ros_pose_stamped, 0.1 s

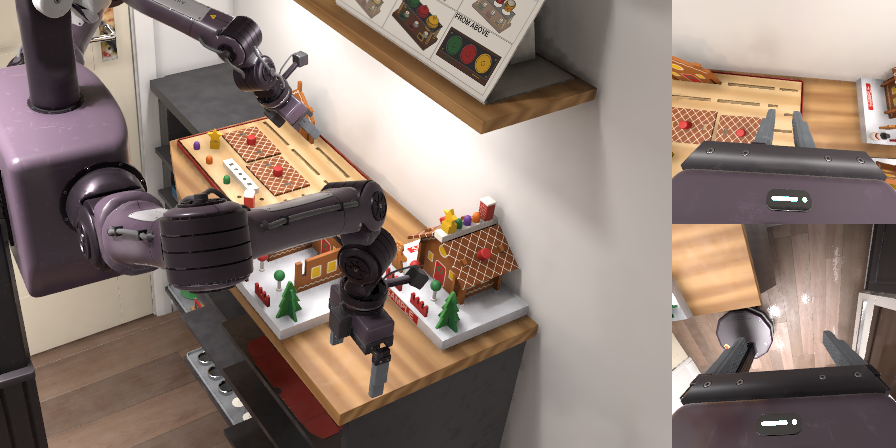R 363 -400 192, 0 0 -100, 0 -100 0, 110. L 613 237 194, 64 4 -77, 6 -100 0, 24. Base. Camera -181 -1216 1169, 42 69 -59, 88 -48 6
right_pose: {position: {x: 0.3630, y: -0.3998, z: 0.1916}, orientation: {x: -1.000, y: 0.000, z: 0.001, w: 0.001}}
right_gripper: {position: 0.1100}
left_pose: {position: {x: 0.6130, y: 0.2369, z: 0.1943}, orientation: {x: -0.939, y: -0.031, z: -0.341, w: 0.010}}
left_gripper: {position: 0.0240}
base: {forward: 0.0000, left: 0.0000, turn_left: 0.000}

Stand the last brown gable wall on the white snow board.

right_pose: {position: {x: 0.3630, y: -0.4000, z: 0.1915}, orientation: {x: -1.000, y: 0.000, z: 0.001, w: 0.001}}
left_pose: {position: {x: 0.6289, y: 0.2880, z: 0.1913}, orientation: {x: -0.942, y: -0.030, z: -0.333, w: 0.010}}
base: {forward: 0.0001, left: 0.0000, turn_left: 0.000}
